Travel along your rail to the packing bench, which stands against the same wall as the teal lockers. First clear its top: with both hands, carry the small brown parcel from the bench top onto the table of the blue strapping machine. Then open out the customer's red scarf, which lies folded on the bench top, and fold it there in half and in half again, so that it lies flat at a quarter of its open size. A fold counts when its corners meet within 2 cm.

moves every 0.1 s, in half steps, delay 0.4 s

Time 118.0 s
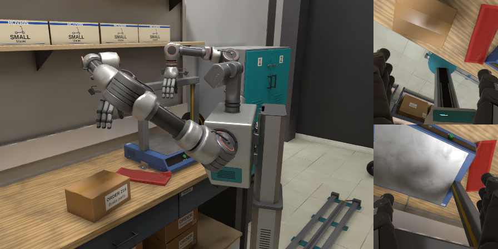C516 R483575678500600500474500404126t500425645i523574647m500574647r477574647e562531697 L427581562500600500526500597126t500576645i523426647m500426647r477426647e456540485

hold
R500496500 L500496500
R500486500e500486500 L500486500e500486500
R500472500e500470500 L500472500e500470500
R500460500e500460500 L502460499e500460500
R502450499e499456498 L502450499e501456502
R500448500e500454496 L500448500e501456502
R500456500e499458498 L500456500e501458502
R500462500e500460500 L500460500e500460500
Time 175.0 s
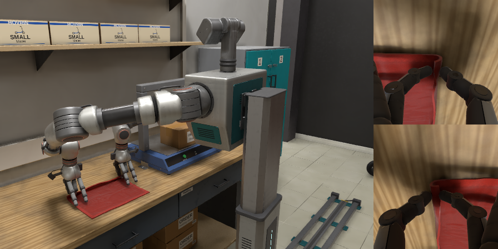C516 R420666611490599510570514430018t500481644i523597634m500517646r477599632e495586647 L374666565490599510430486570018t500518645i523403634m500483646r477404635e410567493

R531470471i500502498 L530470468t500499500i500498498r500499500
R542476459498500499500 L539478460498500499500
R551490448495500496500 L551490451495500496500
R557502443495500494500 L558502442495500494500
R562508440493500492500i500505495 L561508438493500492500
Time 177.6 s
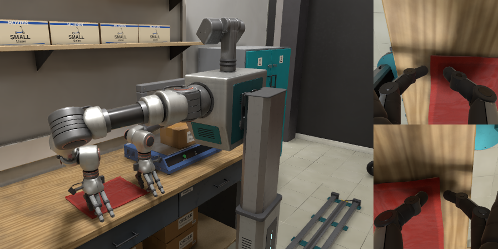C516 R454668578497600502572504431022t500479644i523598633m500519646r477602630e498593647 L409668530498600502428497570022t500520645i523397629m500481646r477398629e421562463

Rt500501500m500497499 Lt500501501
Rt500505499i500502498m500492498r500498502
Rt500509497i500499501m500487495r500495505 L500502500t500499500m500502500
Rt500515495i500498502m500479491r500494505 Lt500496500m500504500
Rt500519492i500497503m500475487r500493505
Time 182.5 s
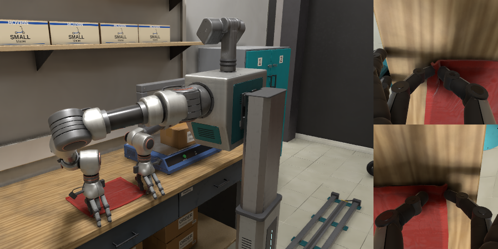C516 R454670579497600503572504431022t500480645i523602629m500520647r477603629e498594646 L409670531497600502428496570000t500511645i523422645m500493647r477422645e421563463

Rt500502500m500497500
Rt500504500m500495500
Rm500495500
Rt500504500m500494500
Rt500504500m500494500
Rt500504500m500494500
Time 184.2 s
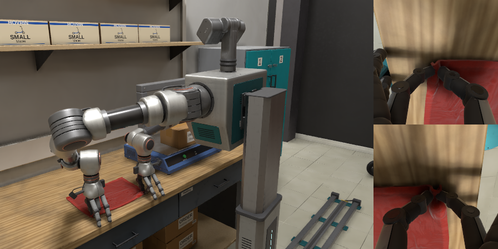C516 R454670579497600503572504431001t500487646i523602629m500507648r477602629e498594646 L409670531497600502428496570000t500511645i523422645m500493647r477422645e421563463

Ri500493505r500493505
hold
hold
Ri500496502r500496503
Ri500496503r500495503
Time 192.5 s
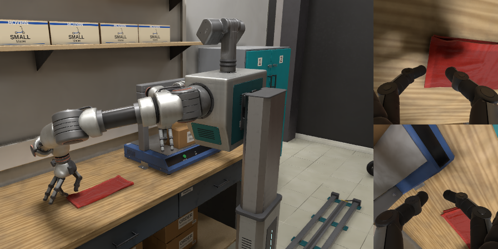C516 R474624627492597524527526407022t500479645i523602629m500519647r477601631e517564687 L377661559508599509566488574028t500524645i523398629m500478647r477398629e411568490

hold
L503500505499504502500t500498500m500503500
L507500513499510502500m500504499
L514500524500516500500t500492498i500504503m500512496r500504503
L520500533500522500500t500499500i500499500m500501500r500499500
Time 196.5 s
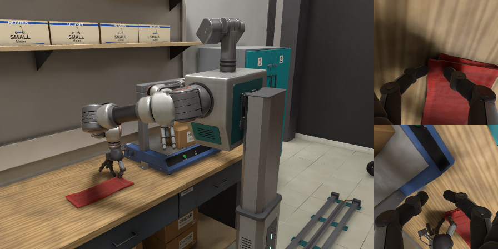C516 R475624628493597525526526407022t500479645i523602629m500519647r477601631e517562687 L414669615502600498581497441021t500520645i523398629m500481647r477397629e416576541

Lt500495500m500505500
hold
Lt500495500m500505500
Lt500495500m500505500
Lt500495500m500505500
Lt500495500m500506500
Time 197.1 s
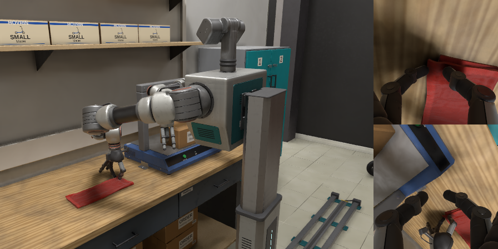C516 R475624628493597525526526407022t500479645i523602629m500519647r477601631e517562687 L414670615502600498581497441016t500518645i523398629m500484647r477397629e416576541

Lt500495500m500506500
Lt500495500m500506500
Lt500494500m500507500
Lt500494499m500508499
Lt500497499m500505498
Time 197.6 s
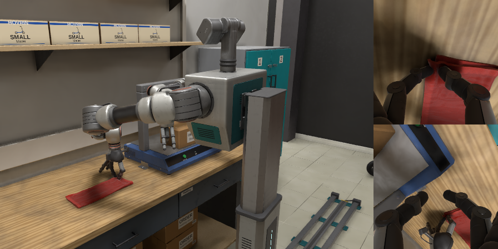C516 R475624628493597525526526407022t500479645i523602629m500519647r477601631e517562687 L414670615502600498581497441004t500512645i523398629m500491647r477397629e416576541

Lt500488495i500502502m500518491r500502501
Lt500480490i500505504m500529483r500505504
Lt500475486i500506505m500537476r500506505
Li500506505m500536476r500506505
Li500506505r500506505
Li500507505r500507505
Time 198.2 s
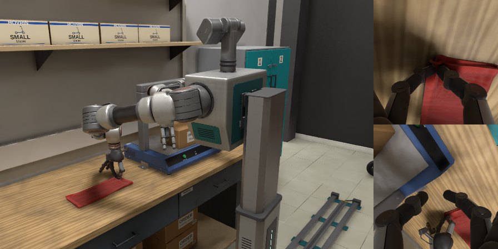C516 R475624628493597525526526407022t500479645i523602629m500519647r477601631e517562687 L414670615502600498581497441000t500510646i523399631m500493648r477400631e416576541

Li500507504r500507504
Li500507504r500507504
Li500507504r500507504
Li500507504r500507504
Li500507504r500507504
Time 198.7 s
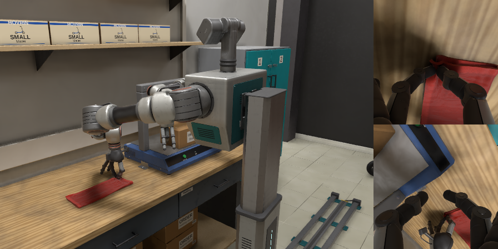C516 R475624628493597525526526407022t500479645i523602629m500519647r477601631e517562687 L414670615502600498581497441000t500510646i523410638m500493648r477410639e416576541

Li500507503r500506503
hold
hold
L504496495502500501500e495488496
L509490489r500501500
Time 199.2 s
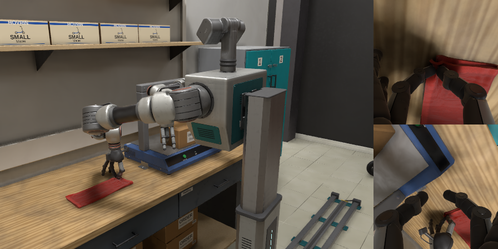C516 R475624628493597525526526407022t500479645i523602629m500519647r477601631e517562687 L414670615502600498581497441000t500510646i523420644m500493648r477420644e416576541

L514482483500500503500
L517476478
L515478481502500501500
L510484487502500501500
L505492494
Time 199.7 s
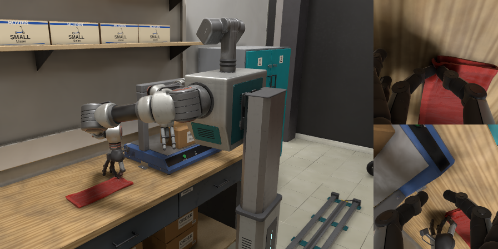C516 R475624628493597525526526407022t500479645i523602629m500519647r477601631e517562687 L416667613501600499581499441000t500510646i523423645m500493648r477422645e414573539

L501498498
hold
hold
L505492491
L509484482502500501500
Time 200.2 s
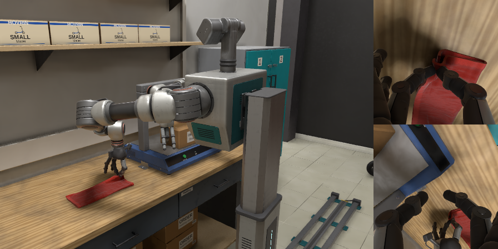C516 R475624628493597525526526407022t500479645i523602629m500519647r477601631e517562687 L418664610500600500581500441000t500510646i523423645m500493648r477422645e413570536

L515472468502500504500
L522460456502500504500
L525456448502500504500
L529458447503500502500
L529460447502500501500
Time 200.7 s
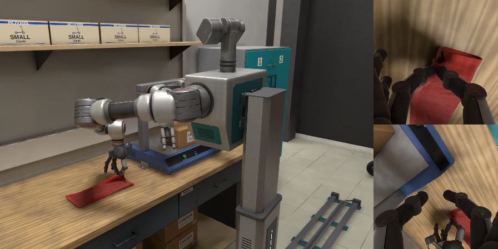C516 R475624628493597525526526407022t500479645i523602629m500519647r477601631e517562687 L420660606498600501581502441000t500510646i523423645m500493648r477422645e411566531

L527466450500500503500
L520476462
L514484475500500500500
L507492488
hold
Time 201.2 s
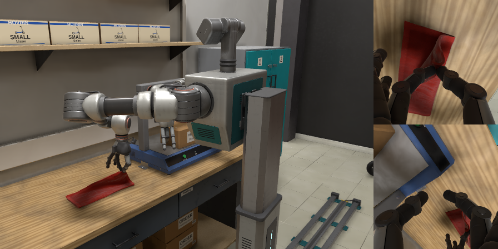C516 R475624628493597525526526407022t500479645i523602629m500519647r477601631e517562687 L428649592495600504581507441000t500510646i523423645m500493648r477422645e408558517

hold
hold
hold
hold
L499508507
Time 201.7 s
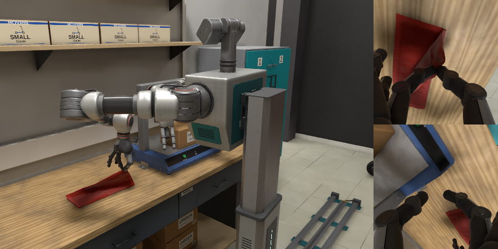C516 R475624628493597525526526407022t500479645i523602629m500519647r477601631e517562687 L430647588494600504581507441000t500510646i523423645m500493648r477422645e408556514

L498518516502500501500
L493530528502500504500
L492540537502500504500e505520542
L491544541503500502500e507522546
L489544540503500502500
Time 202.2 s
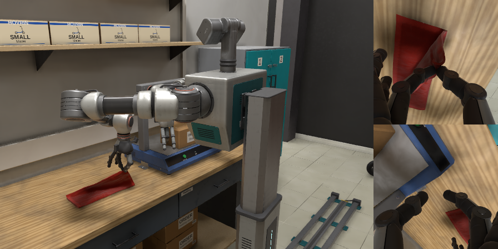C516 R475624627493597525526526407022t500479645i523602629m500519647r477601631e517562687 L429649590494600504581507441000t500510646i523423645m500493648r477422645e408557516

L486538537
L486534535
L487532533
L489530530
L490520523
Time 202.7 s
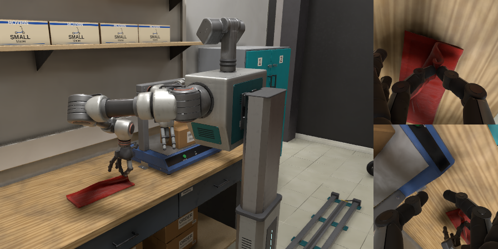C516 R475624628493597525526526407022t500479645i523602629m500519647r477601631e517562687 L426660601492600506581510442000t500510646i523423645m500493648r477422645e410564527

L495512513
L498506506
hold
L500500500
hold
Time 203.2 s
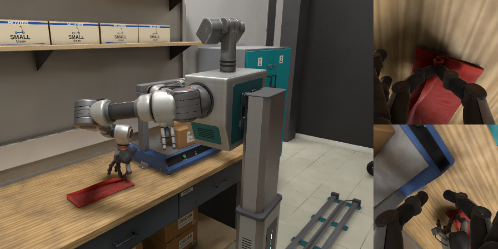C516 R475624628493597525526526407022t500479645i523602629m500519647r477601631e517562687 L423667608492600506581510442000t500510646i523423645m500493648r477422645e412569533

hold
Lt500476487m500535477
L500498500t500485491i500493497m500525484r500493497
Lt500501497i500486493m500503495r500483491
L500498500t500512499i500482489m500487498r500481489
L500498500t500514500m500484499r500486490
L500496500t500514501i500488491m500484501r500491493
L497490500498500499500t500507501m500493501
L495484503497500498500t500502500i500495496r500494494
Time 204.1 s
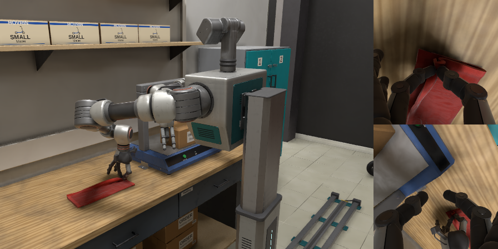C516 R475624628493597525526526407022t500479645i523602629m500519647r477601631e517562687 L423667608492599506581510442001t500511644i523413641m500492646r477411640e412569533

L494478505497500495500i500497498m500501500r500496497
L491474505495500494500r500497497
L491478505497500495500r500498498
L495484503498500496500
L497490500
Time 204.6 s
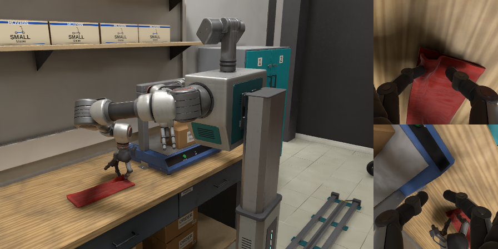C516 R475624628493597525526526407022t500479645i523602629m500519647r477601631e517562687 L423664608493600505581508442029t500524645i523399630m500477647r477400631e412568533

L498496499498500499500
L500500500
hold
hold
hold
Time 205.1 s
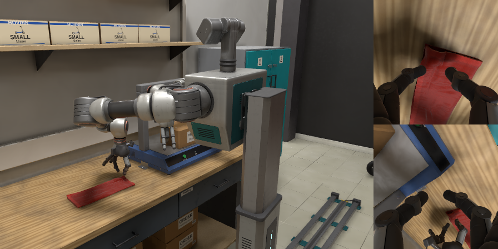C516 R475624628493597525526526407022t500479645i523602629m500519647r477601631e517562687 L421659609497600502581504441028t500524645i523397629m500478646r477398629e411566533

L497500495500496500500
L490500487500490500500
L482500478501482498500
L473502469500476497500
L468502463501472496500
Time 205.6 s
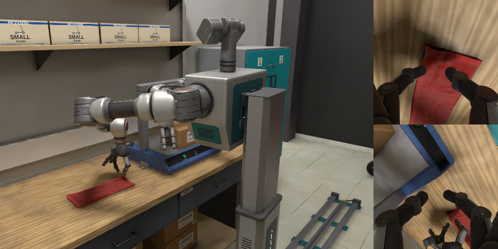C516 R475624628493597525526526407022t500479645i523602629m500519647r477601631e517562687 L421659609497600502582503442028t500524645i523397629m500478646r477398629e411566533

L465502457501466496500
L463502453501464496500
L463502453501464496500
L463502456499466494500
L463502456498466496500
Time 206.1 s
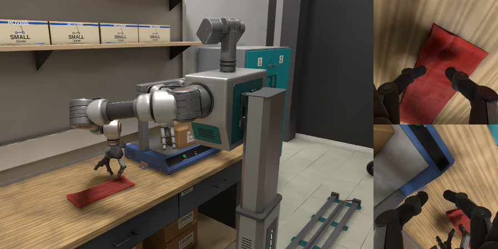C516 R475624628493597525526526407022t500479645i523602629m500519647r477601631e517562687 L414660600500600502593501464028t500524645i523397629m500478646r477398629e410567524

L462502455500464497500
L462502455501464496500e499496459
L463502453501464496500e500494462
L463500453500466497500
L462500455501466496500
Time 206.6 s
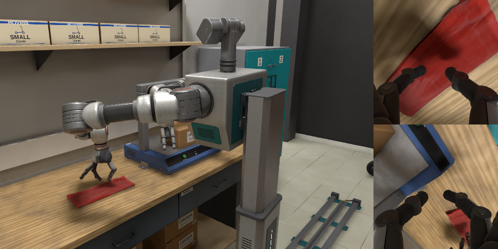C516 R475624628493597525526526407022t500479645i523602629m500519647r477601631e517562687 L403660587503600502600497497028t500524645i523397629m500478646r477398629e409567511

L462502455501464496500
L463502453501464496500
L464502455500466497500
L463502456498466496500
L463502456499466494500
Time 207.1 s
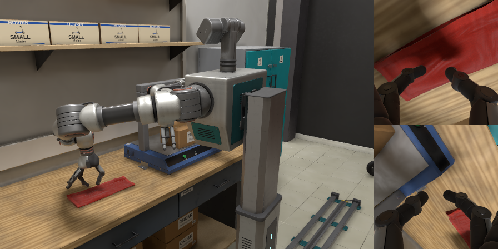C516 R475624628493597525526526407022t500479645i523602629m500519647r477601631e517562687 L393660575506600505595493531028t500524645i523397629m500478646r477398629e409567500

L468502460501468496500
L473502466501474498500
L478502476500482500500
L488500486498488499500
L495500494
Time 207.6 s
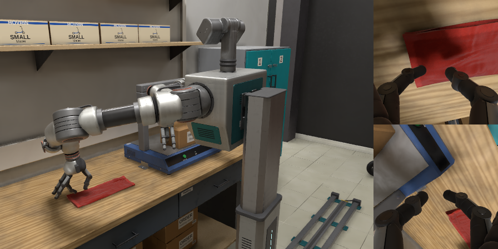C516 R475624628493597525526526407022t500479645i523602629m500519647r477601631e517562687 L383661563509599507579489560028t500524645i523397629m500478646r477398629e411568491

L498500499500498500500
hold
hold
L498508499
L500514500
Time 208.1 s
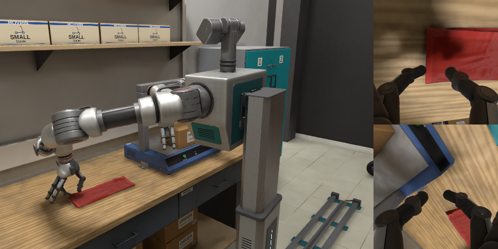C516 R475624628493597525526526407022t500479645i523602629m500519647r477601631e517562687 L380661559509599508572488568028t500524645i523397629m500478646r477398629e411568489

L500522500
L499526502
L500528500
L500528500
L500522500
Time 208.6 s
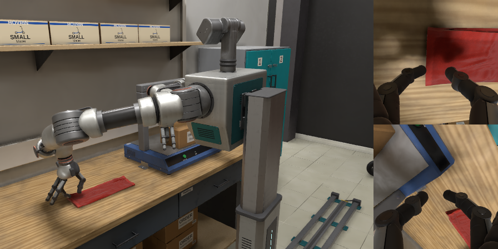C516 R475624628493597525526526407022t500479645i523602629m500519647r477601631e517562687 L380664559509599508572488568028t500524645i523397629m500478646r477398629e411569489

L500516500
L500508500
L500504500
hold
hold
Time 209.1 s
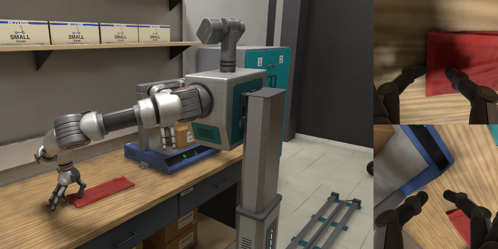C516 R475624628493597525526526407022t500479645i523602629m500519647r477601631e517562687 L380670559509599508572488568028t500524645i523397629m500478646r477398629e412573491

Lt500495500m500504500
L500504500499500502500
L500504500498500503500
L500502500498502503500t500495500m500504501
L500502500498500503500
L500504500496500502500t500495500m500504500
L500504500496500502500t500495500m500506500
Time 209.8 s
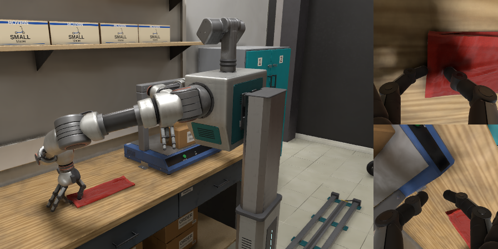C516 R476624628493597525526526407022t500479645i523602629m500519647r477601631e517562687 L380671559507599507572490568021t500521645i523397629m500482646r477398629e412573491

L500504500498500503500t500495500
L501504498498500503500t500495500m500506500
L500504497496500502500t500501500m500506499
L498506499496500502500t500501500m500507499
L498506499498500503500m500508499
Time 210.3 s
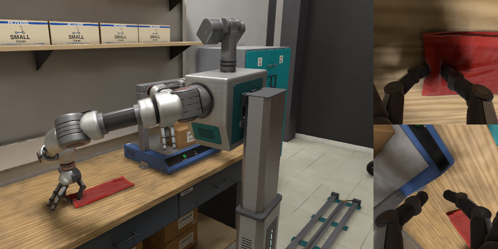C516 R476624628493597525526526407022t500479645i523602629m500519647r477601631e517562687 L380670559505600505573493568011t500516645i523397629m500487647r477398629e411572492

hold
Lt500496499m500508497
L500506500t500487495i500503502m500521489r500504504
Lt500479491i500506505m500531481r500506505
Lt500477489i500506505m500533479r500506505
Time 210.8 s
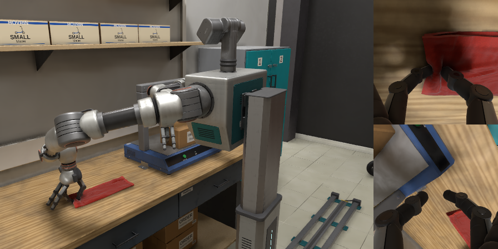C516 R476624628493597525526526407022t500479645i523602629m500519647r477601631e517562687 L380670559503600504573495568009t500517645i523397629m500490648r477398629e411571493

Li500506505m500531480r500506505
L502502501497500500500i500506505r500506505e498490506
L505498504i500507505r500507505
L510492510498500503500i500507505
L516482515498500503500
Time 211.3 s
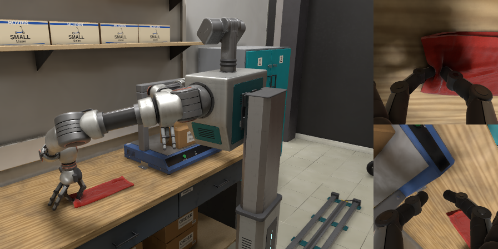C516 R476624628493597525526526407022t500479645i523602629m500519647r477601631e517562687 L380670559503600504573495568003t500515644i523404634m500494646r477404634e411571493

L519476518498500503500i500504503r500504502
L521474519496500502500i500502501r500505503
L515478517496500502500i500501500r500505503
L509488512i500499499r500505503
L505494506
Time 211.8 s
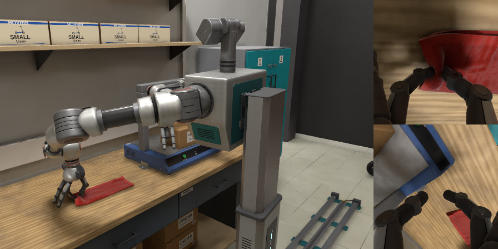C516 R475624628493597525526526407022t500479645i523602629m500519647r477601631e517562687 L382668561501600502573498568003t500515644i523411640m500494646r477411640e410569494

Lr500502501
hold
hold
L508490506
L516478515r500501500
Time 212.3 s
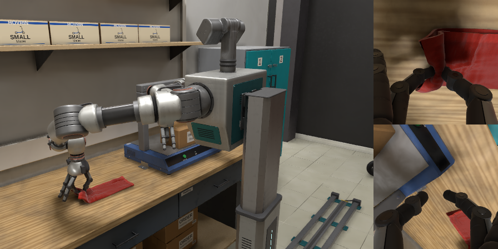C516 R475624628493597525526526407022t500479645i523602629m500519647r477601631e517562687 L385663564500600500573500568003t500515644i523416643m500494646r477418644e410566496

L526462525
L536448536r500501500
L541440542r500502501
L544438542r500503501
L542440540
L539444538
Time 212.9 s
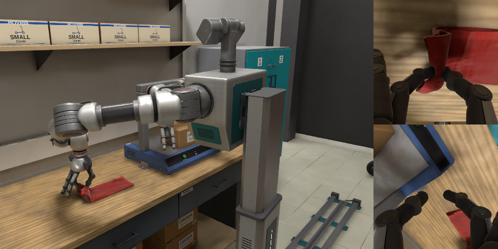C516 R475624628493597525526526407022t500479645i523602629m500519647r477601631e517562687 L389659568500600500573500569003t500515644i523416643m500494646r477419644e409564496

L531458529
L519474518e497482513
L508488509
hold
L500500500
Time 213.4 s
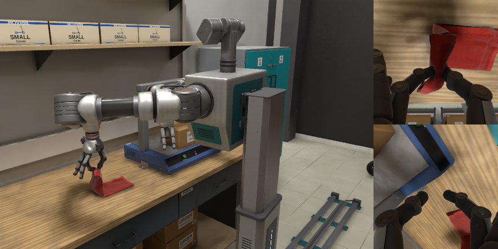C516 R475624628493597525526526407022t500479645i523602629m500519647r477601631e517562687 L401641580500600500573500568003t500515644i523416643m500494646r477423645e408555502

hold
hold
hold
L505510506499500502500
L513520513498500503500
L523534523496500505500
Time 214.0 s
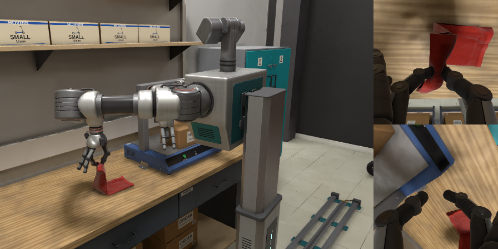C516 R475624628493597525526526407022t500479645i523602629m500519647r477601631e517562687 L403638581500600500573500568003t500515644i523416643m500494646r477423645e408554503

L531546532496500505500
L534550534495500506500
L535550533495500506500
L532546530495500506500
L531540529496500505500
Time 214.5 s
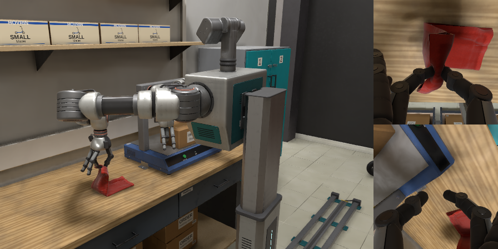C516 R475624628493597525526526407022t500479645i523602629m500519647r477601631e517562687 L408646586497600497573504568003t500515644i523416643m500494646r477423645e408557510

L527536527496500505500
L527536524495500506500
L524534524495500506500
L523530523496500505500
L519522518498500503500e510510536
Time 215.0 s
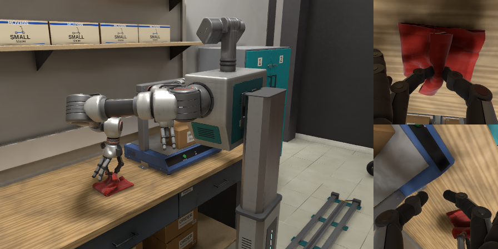C516 R475624628493597525526526407022t500479645i523602629m500519647r477601631e517562687 L416658594492599493572511568003t500515644i523416643m500494646r477423645e409563525

L511514511e506500522
Le503502510
L500502500
L500500500
hold
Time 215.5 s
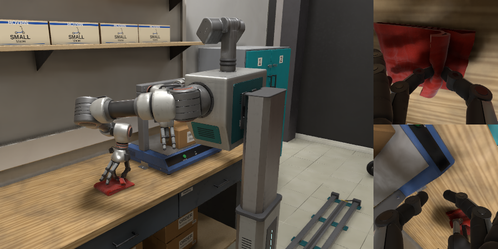C516 R475624628493597525526526407022t500479645i523602629m500519647r477601631e517562687 L422665600489599489572516568003t500515644i523416643m500494646r477423645e412566535

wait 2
L495492494
L487480487501500498500
L479466478504500495500
L471454472506500492500
L467446467506500492500
